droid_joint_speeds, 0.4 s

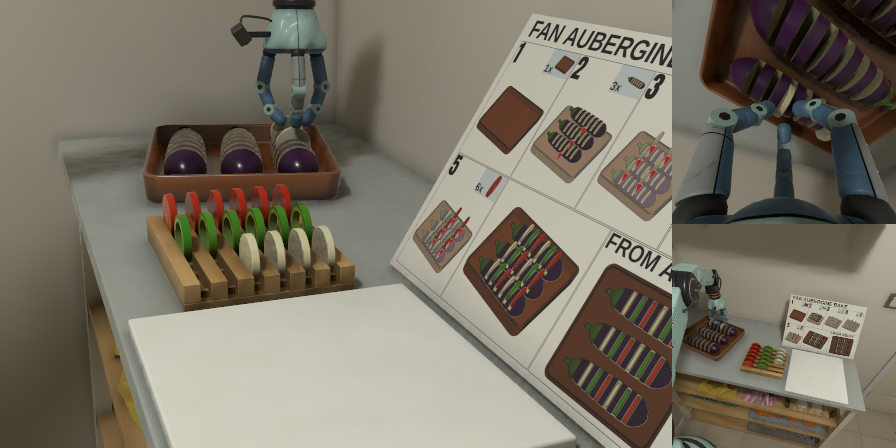R joints -17 56 50 -7 70 -59, 626 176 88, -2 -9 -100, 20 98 -10, 24, tips 0 -20 146, 17 10 147, -17 10 147. Torso joints 289. Base. Camera 246 -970 346, 34 88 -33, 93 -36 2

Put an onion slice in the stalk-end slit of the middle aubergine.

[0.23, -0.41, 0.71, 0.05, -0.31, 0.35, 0.82, 0.000, 0.000, 0.000, 0.000, 0.000, 0.000, 0.000, 0.000, 0.000, 0.000, 0.000, 0.000, 0.000]
